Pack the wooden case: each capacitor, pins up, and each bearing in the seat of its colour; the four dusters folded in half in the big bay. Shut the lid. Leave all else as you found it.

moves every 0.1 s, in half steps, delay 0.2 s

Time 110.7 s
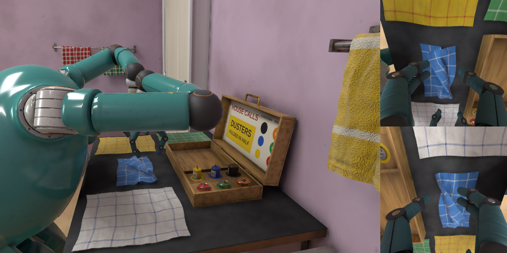C514 R470581460500600500403500476052t500465646i512534647m488534647e510533398 L453574502500600500597500523054t500537645i512465647m488466647e420501567

R503530497 L489516495
R503530499 L489514495t500499500i500501499m500501499
R502530501 L491514496
R502530501 L491514496e503500497
R501530498 L491512496
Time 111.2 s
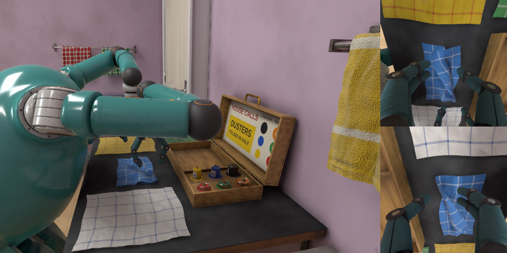C514 R471589459500600500403500476052t500465646i512534647m488534647e510538396 L450579500500600500597500523051t500535645i512467647m488467647e421503567

R501530498 L491510496
R500528500 L490510498
R500528500 L490510498
R500526500 L492508499
R500520500 L495506498
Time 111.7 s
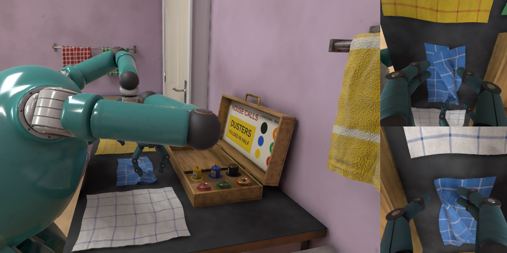C514 R471597459500600500403500476052t500465646i512534647m488534647e509544396 L447582499500600500597500523050t500534645i512467646m488467646e422504567

R500514500 L495504498
R500508500
R500506500
hold
hold
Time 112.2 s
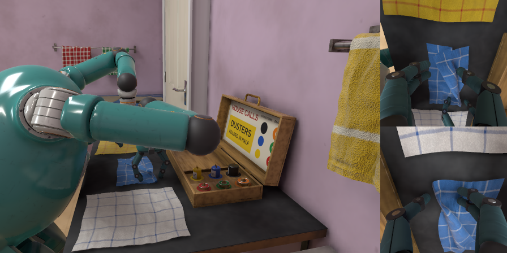C514 R471601459500600500403500476052t500465646i512534646m488534647e509545395 L446583499500600500597500523050t500534645i512467646m488467646e422504567

Rt500505500i500495500m500495500
R502504501
Rt500505500m500495500
Rt500505500i500495500m500495500
Rt500505500m500494500
Rt500505500
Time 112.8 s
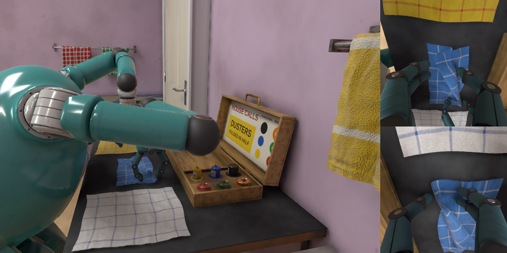C514 R471601459499600500403499476045t500470646i512532646m488531647e509545395 L446583499500600500597500523050t500534645i512467646m488467646e422504567

Rt500505500i500501500m500494500
Rt500505500i500501500m500494500
Rt500505500
Rt500505500m500498500
R503504499t500505500
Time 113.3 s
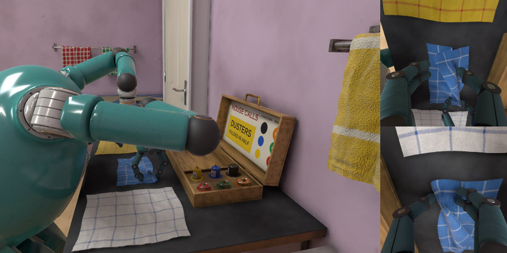C514 R471601459499600500403499476036t500478646i512532646m488529647e509545395 L446583499500600500597500523050t500534645i512467646m488467646e422504567

Rt500505500
Rt500505500m500498499
Rt500505500
Rt500505500
Rt500505500m500499500
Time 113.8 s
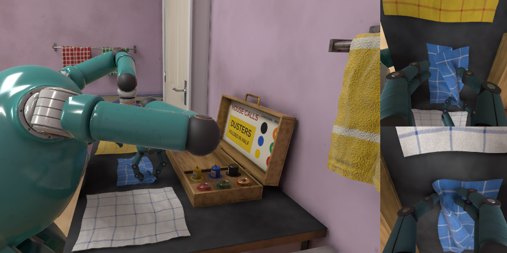C514 R471601459499600500403499476028t500485646i512532646m488529647e509545395 L446583499500600500597500523050t500534645i512467646m488467646e422504567

Rt500505500
Rt500505500
Rt500505500
Rt500506500
Rt500506500
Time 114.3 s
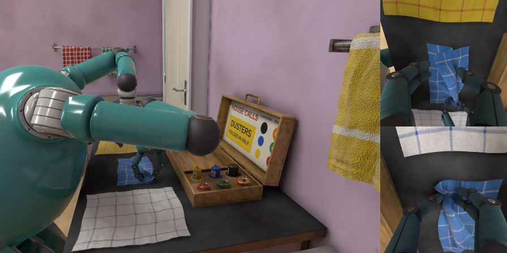C514 R471601459499600500403499476021t500492646i512533646m488529647e509545395 L446583499500600500597500523050t500534645i512467646m488467646e422504567

Rt500502499i500498501m500497500
Rt500505497i500495500m500494499
Ri500494500m500493499
hold
hold
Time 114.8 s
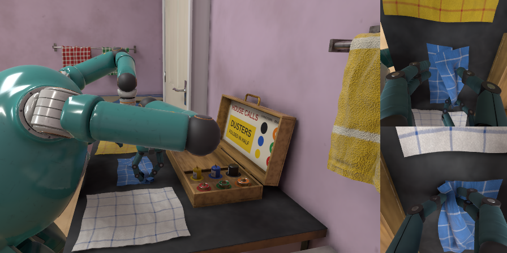C514 R471601459499600500403499476013t500499644i512532646m488527646e509545395 L446583499500600500597500523050t500534645i512467646m488467646e422504567

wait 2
R502502501
R500500500
R498498499t500501500
R496496498
Rt500501500i500497500m500498500
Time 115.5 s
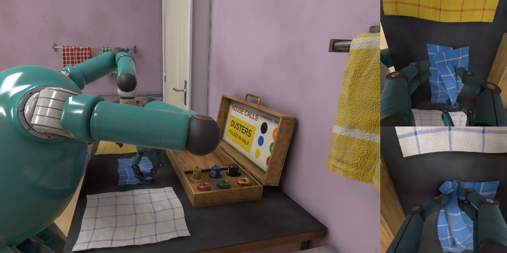C514 R470601459500600500403500476007t500501643i512529646m488523646e509545396 L446583499500600500597500523050t500534645i512467646m488467646e422504567

Rt500502500
Ri500498500m500498500
Ri500498500
Rt500502500i500498500m500498500
hold
Ri500498500m500498500
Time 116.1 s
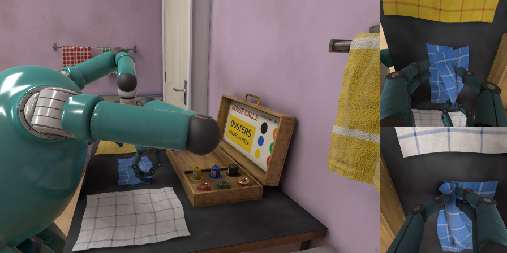C514 R470600459500600500403500476003t500503643i512525646m488521646e509545396 L446583499500600500597500523050t500534645i512467646m488467646e422504567

hold
Ri500498499m500498499
hold
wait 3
R500496500
R498492499
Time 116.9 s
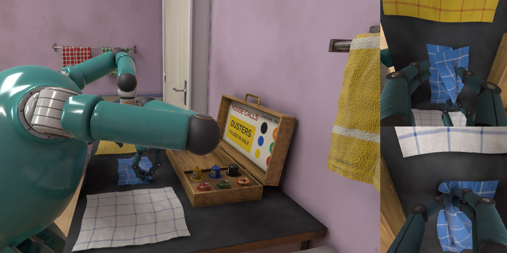C514 R470600459500600500403500476000t500504644i512523646m488519646e509545396 L446583499500600500597500523050t500534645i512467646m488467646e422504567

R496488498
R496486498
R496482498
R496482500
R496482500
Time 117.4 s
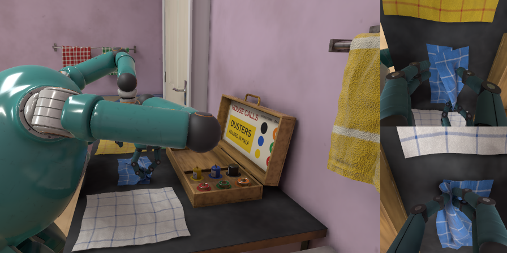C514 R469597459500600500403500476000t500504644i512523646m488519646e509543396 L446583499500600500597500523050t500534645i512467646m488467646e422504567

R495482498
R495482498
R496484498e501482503
R496482500
R496482498
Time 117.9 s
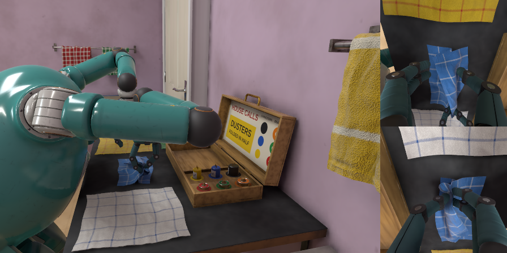C514 R468592458500600500403500476000t500504644i512523646m488519646e510540397 L446583499500600500597500523050t500534645i512467646m488467646e422504567

R496484498
R498488499
R498492499
R498494499
hold
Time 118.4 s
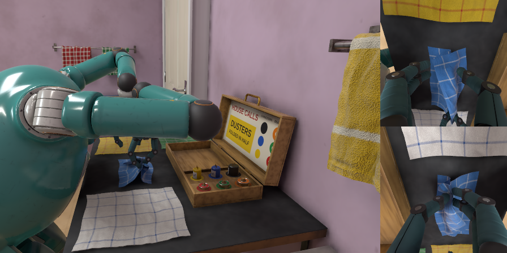C514 R467588458500600500403500476000t500504644i512523646m488519645e510537398 L446583499500600500597500523050t500534645i512467646m488467646e422504567

hold
hold
L502502496500496500500t500503500i500497500m500497500
L501506492500494500500
L504508486500490500500
L505508483500486500500
